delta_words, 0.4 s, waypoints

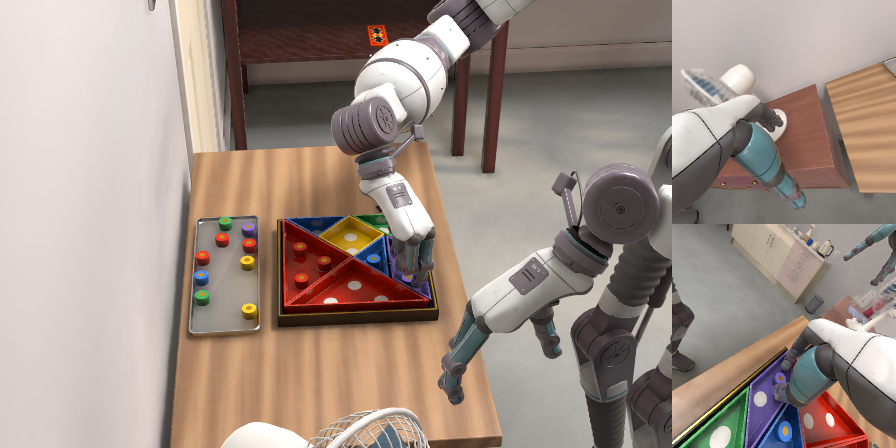R 106 1085 1294, 2 100 -4, 42 -4 -90, 15, tips 21 33 153, 23 83 155, 9 54 85. L 189 885 875, 0 100 0, 91 0 40, 119, tips 21 13 152, 30 -130 154, 6 -130 154. Base. Camera 1132, -1 61 79, 100 1 0

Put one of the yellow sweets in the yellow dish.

R left 29 up 31 near 6 cw 2 tipright 1 open 1t500499500i500501500m500500505 L right 0t500500500 B500500500
